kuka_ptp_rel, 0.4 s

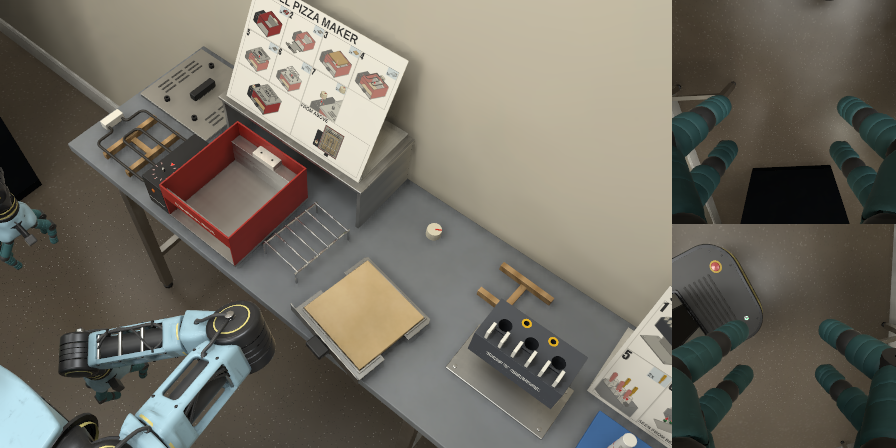R joints 85 14 -114 130 60 -79 146, 264 -5 935, 18 2 -98, 89 -42 16, 46, tips 18 -31 131, 19 31 131, -19 31 131, -19 -31 131. L joints 44 71 -47 120 78 -96 24, 402 306 1020, 0 0 -100, -95 32 0, 71, tips 18 44 131, 19 -43 131, -19 -43 131, -19 43 131. Torso joints 791. Base. Camera 20 -590 2237, 49 23 -84, 43 -90 1

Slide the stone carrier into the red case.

R: PTP_REL {A1 0.01, A2 0.06, A3 -0.01, A4 0.01, A5 -0.01, A6 0.04, A7 -0.05}
R: GRIP(46.5)
L: PTP_REL {A1 0.03, A2 -0.08, A3 -0.02, A4 -0.04, A5 -0.03, A6 -0.06, A7 0.02}
L: GRIP(71.1)
SET_base({forward -4.4, left 14.6, turn_left -0.10})
